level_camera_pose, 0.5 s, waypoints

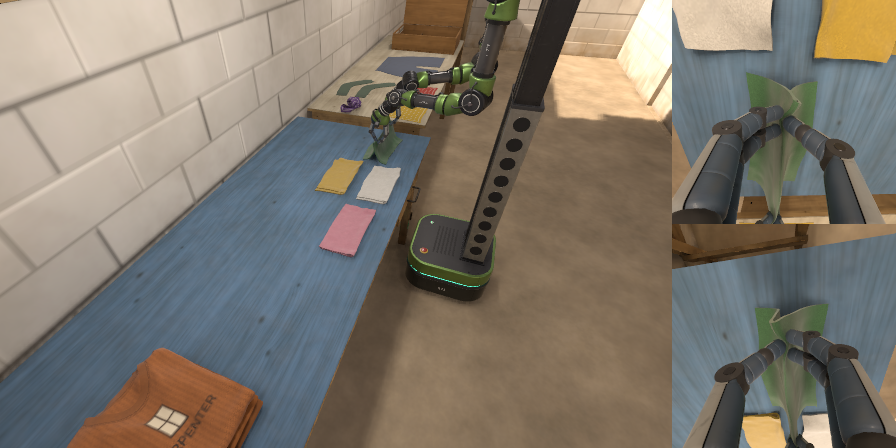R 276 814 1737, -5 100 2, 92 5 -40, 0, tips 0 -7 146, 12 10 147, -12 10 147. L 190 815 1536, -5 100 2, -92 -5 40, 0, tips 0 7 146, 12 -9 147, -12 -9 147. Base. Camera 1725, -1 67 75, 100 2 0
R569704684495600502592505460000t500500500i500500500m500500500 L548704634495600502408495540000t500500500i500500500m500500500 B500500500

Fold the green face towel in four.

R561694688492600504592509462000t500513494i500491497m500490496 L540694637492600503408491538000t500487494i500510496m500508496
